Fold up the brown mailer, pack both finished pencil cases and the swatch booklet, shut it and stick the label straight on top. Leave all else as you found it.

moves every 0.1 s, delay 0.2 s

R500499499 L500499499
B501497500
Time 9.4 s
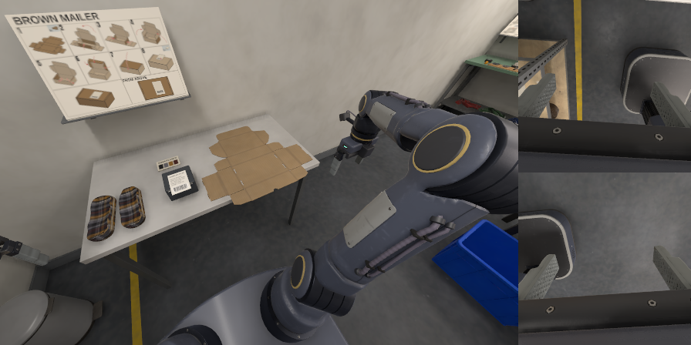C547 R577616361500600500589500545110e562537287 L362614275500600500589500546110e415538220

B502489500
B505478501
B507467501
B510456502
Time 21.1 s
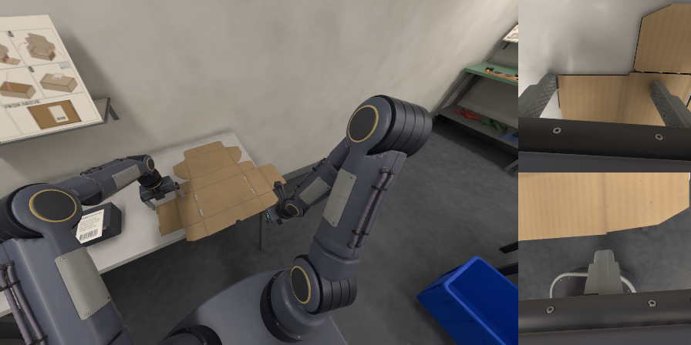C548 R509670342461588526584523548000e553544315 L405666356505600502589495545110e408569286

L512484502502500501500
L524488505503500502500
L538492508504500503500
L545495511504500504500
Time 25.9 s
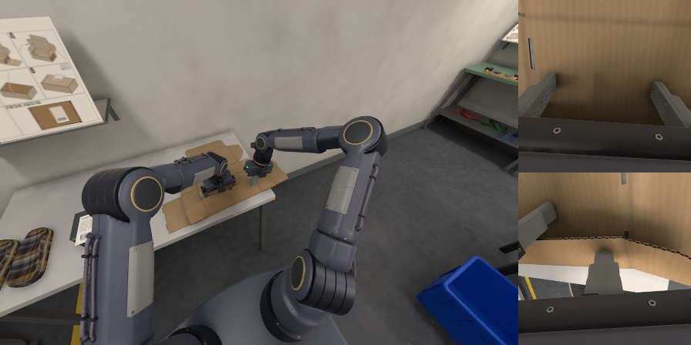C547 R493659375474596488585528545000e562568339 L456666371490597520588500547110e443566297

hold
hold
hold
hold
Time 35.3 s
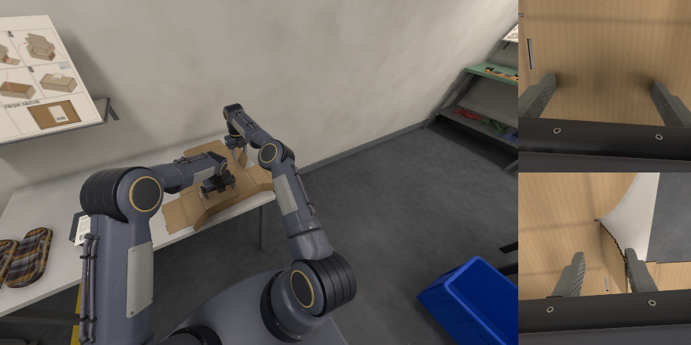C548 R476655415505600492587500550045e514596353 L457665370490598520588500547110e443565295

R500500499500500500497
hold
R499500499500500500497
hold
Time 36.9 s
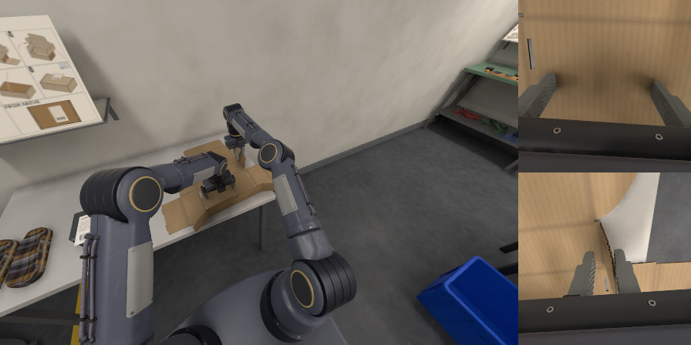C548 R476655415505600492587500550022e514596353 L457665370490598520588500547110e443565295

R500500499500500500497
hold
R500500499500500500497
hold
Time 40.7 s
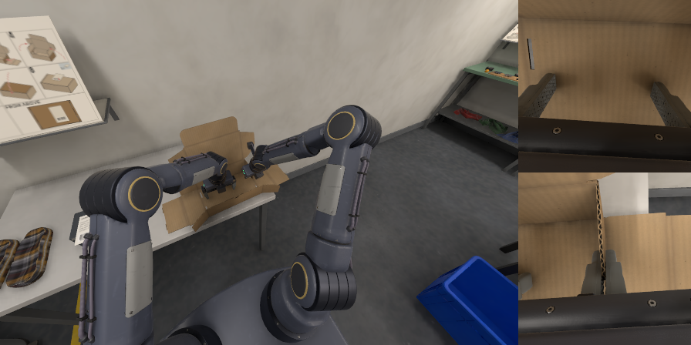C547 R490662393476588542586500551002e551559334 L457665370491598520590500544110e442565296

hold
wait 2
L495499496499497499500
L492488494500496499500
R500508498 L487481493501496498500
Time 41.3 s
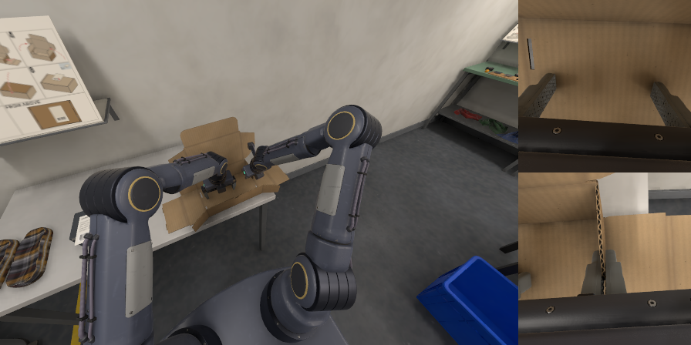C547 R490662393475587542586500551002e551558334 L457665369491598519589500545110e442565295

R500509499 L482481490501497498500
L468488484501499497500
R499509499 L457493480502500496500
L450495479503500495500
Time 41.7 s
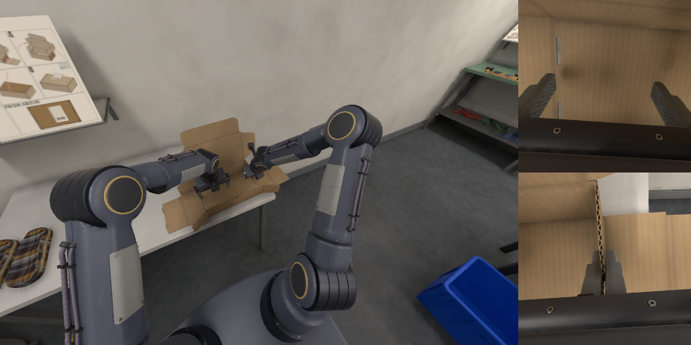C547 R490662393475587542586500551002e551559334 L449659365493598520588496548110e435559290

L450497480502501496500
L449498480502501496500
L448499481502501496500
L447499483502500495500
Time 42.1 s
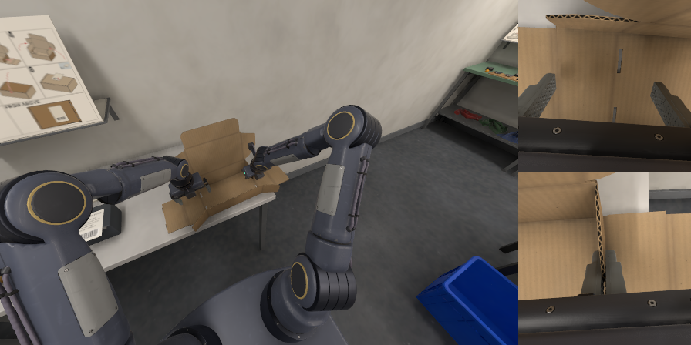C547 R490663393475587542586500551002e551559334 L428657356499597523588489547110e420554280

L449500486501500496500e462506480
L451500490500500496500
L455500498500501497500
L469501512501500498500
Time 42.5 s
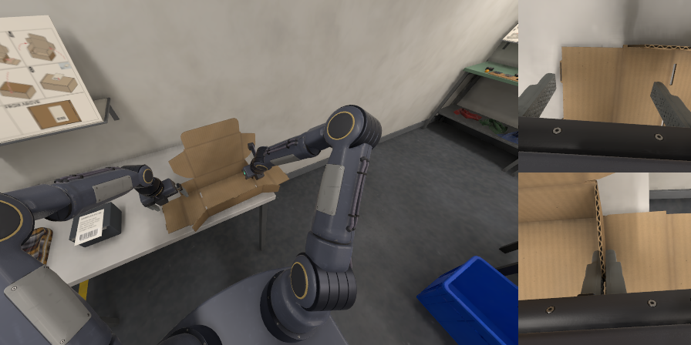C547 R490663393475587542586500551002e552559334 L407657350505597525587483547110e405556271

L482502523
L495503526501500501500
L504504522502500502500
L513506515506499503500
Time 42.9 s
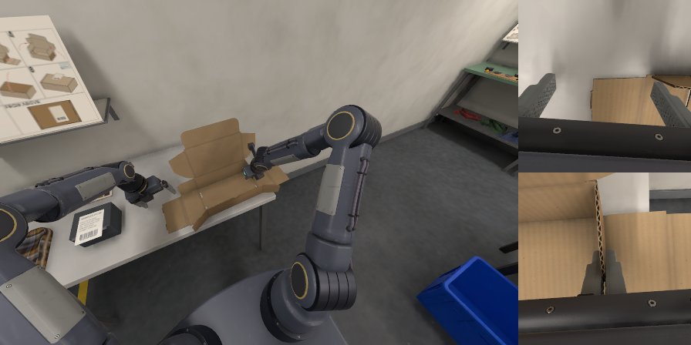C547 R490663393475587542586500551002e552559334 L398658358507596526587481546110e401562275

L520506505509499505500
L527507491511499507500
L532507480512499509500
L538508479508500509500
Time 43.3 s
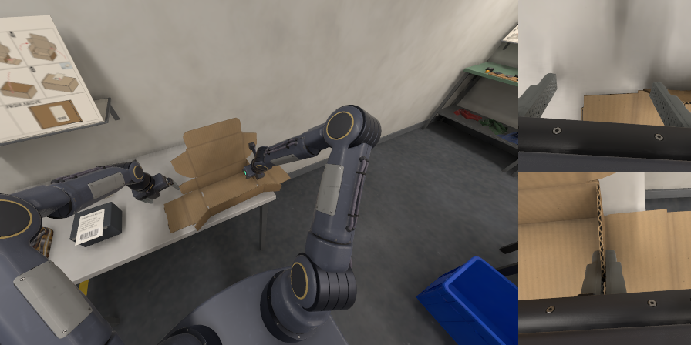C547 R492663394477587543587499549003e551558334 L402659360500593537587481546108e405559275

L543508487503500508500
L544508498498499507500
L539504505496498506500
L535502514494499505500
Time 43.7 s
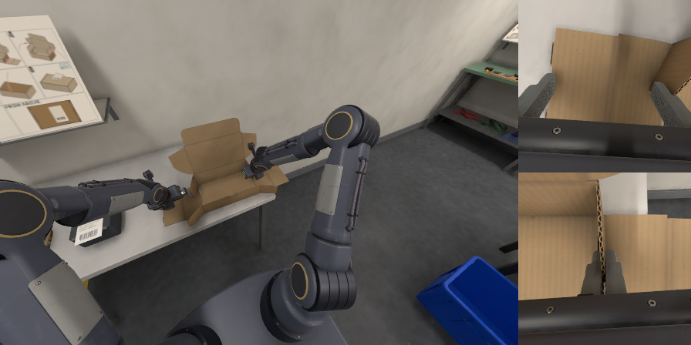C548 R490663393475587542586500551003e551559334 L418661354491589544588486545110e423550276

L530501521493499503500
L520499526494499501500
L511499525
L503499516499500500500
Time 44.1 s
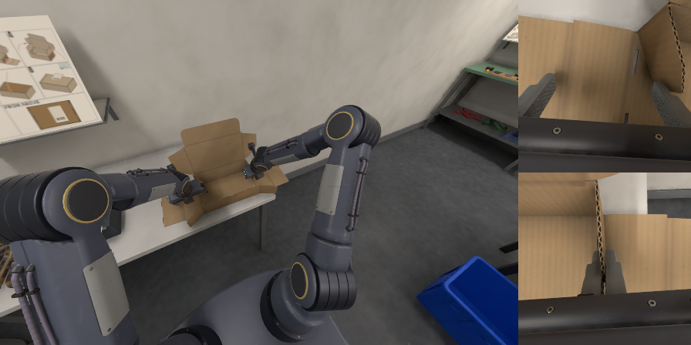C548 R490663393475587542586500550002e551559334 L430661363486592536588494548110e434554284

hold
hold
L500499499
hold
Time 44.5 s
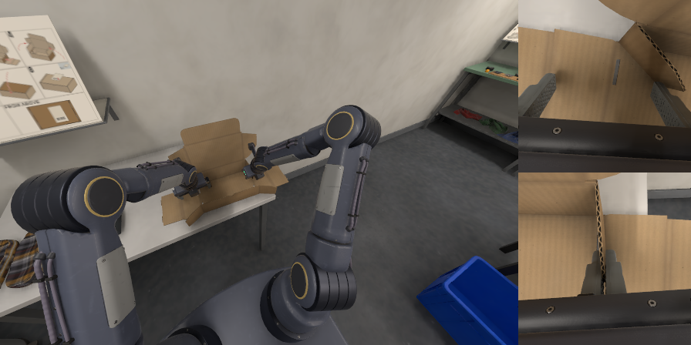C548 R490663393475587542586500550002e551559334 L431661367486593535588495548110e434556287

L500499498500500500494
L499497489
L499495477
L497495467
L493498461500501499500
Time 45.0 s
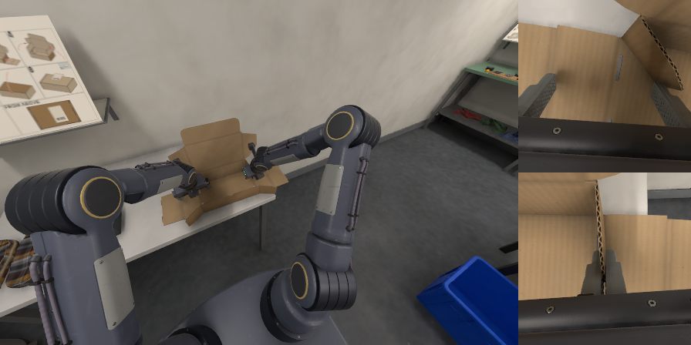C548 R490663393475587542586500550002e551559334 L431660363486593535588495548109e434554284

L485501462497504495494
L479502466494508491500
L478503465492508490494
L485503461492507491500
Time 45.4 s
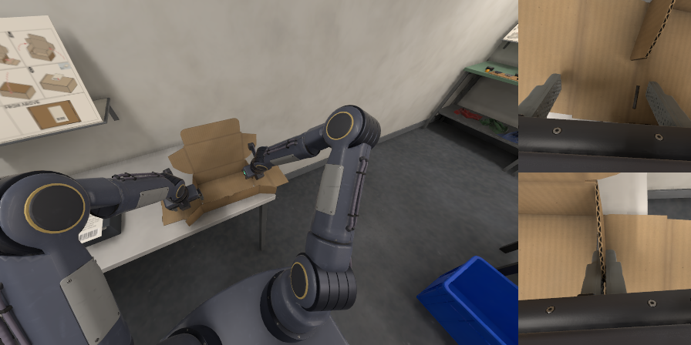C548 R490663393475587542586500551002e551559334 L426660348494594532590491543098e424549275

L499503455493504493494
L511502452493502495500
L524502460494501497494
L531502473495500498500
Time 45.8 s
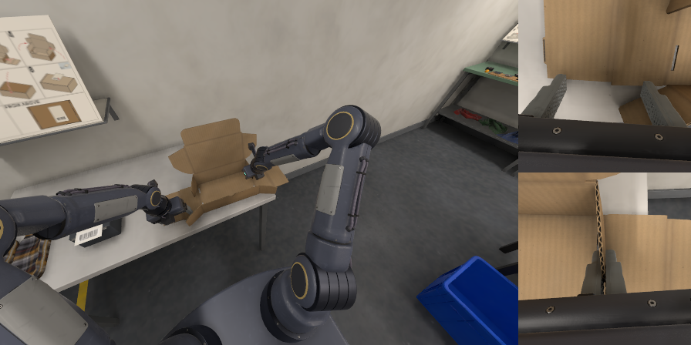C548 R490663393475587542586500551002e551559334 L424661331506597523591486538086e414547265

L531504489497500499494
L525505503500500501500
L512504517505500503494
L498502527509499504500
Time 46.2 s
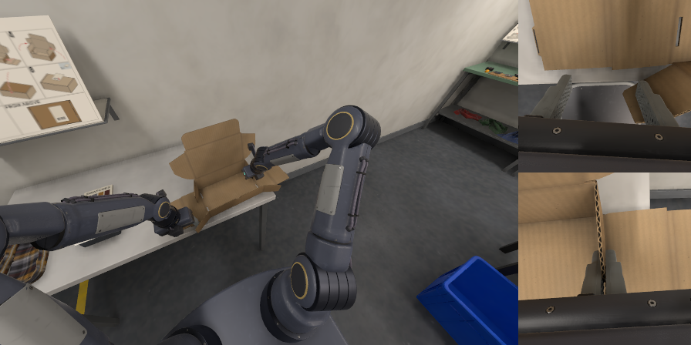C547 R490663393475587542586500551002e551559334 L436663325507598519591486539074e420545266

L485499532507499503494
L481496534
L486494538499500499494
L498495538495501498500
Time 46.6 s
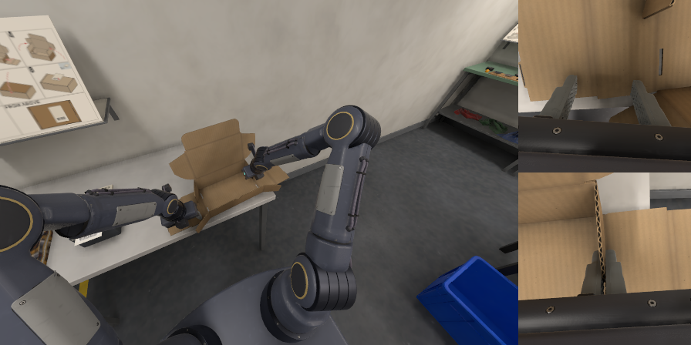C548 R490663393475587542586500551002e551559334 L432663337503596527591487538062e421548271

L512495537493501497494e495522527
L524496532492501496500
L533498522491500496494
L539500512491501496500
